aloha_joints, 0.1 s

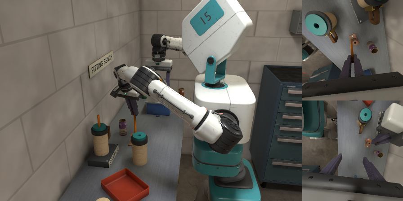R joints 138 56 -102 118 -53 102 -21, 324 -233 294, 0 1 -100, 100 -10 0, 80. L joints 120 -10 -117 63 -31 65 127, 439 -174 194, -12 -34 -93, 95 -32 0, 10. Torso joints 355. Base. Camera 161 956 748, 15 -91 -39, -99 -16 -1
[2.099, -0.182, -2.045, 1.102, -0.538, 1.131, 2.223, 0.08, 2.408, 0.980, -1.774, 2.062, -0.923, 1.784, -0.365, 0.63, 0.355, 0.000, 0.000, 0.000]

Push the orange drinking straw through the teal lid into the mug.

[2.163, -0.154, -2.007, 1.090, -0.514, 1.209, 2.230, 0.06, 2.408, 0.980, -1.774, 2.062, -0.923, 1.783, -0.364, 0.63, 0.355, 0.000, 0.000, 0.000]
